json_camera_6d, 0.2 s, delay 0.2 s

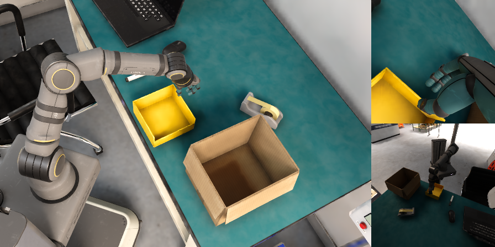R -5 -105 1324, -29 53 80, 82 -29 49, 23, tips 13 21 104, 18 57 105, 3 57 105. Camera 1238, 7 -47 -88
{"arm": {"position": [-0.005, -0.105, 1.324], "rotation": [-0.487, -0.801, 0.349, 0.822, -0.286, 0.492], "gripper": 0.023, "thumb": [0.013, 0.021, 0.104], "index": [0.018, 0.057, 0.105], "middle": [0.003, 0.057, 0.105]}}

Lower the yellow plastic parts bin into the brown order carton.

{"arm": {"position": [-0.008, -0.080, 1.372], "rotation": [-0.487, -0.800, 0.349, 0.822, -0.285, 0.493], "gripper": 0.023, "thumb": [0.013, 0.021, 0.104], "index": [0.018, 0.056, 0.106], "middle": [0.003, 0.058, 0.105]}}
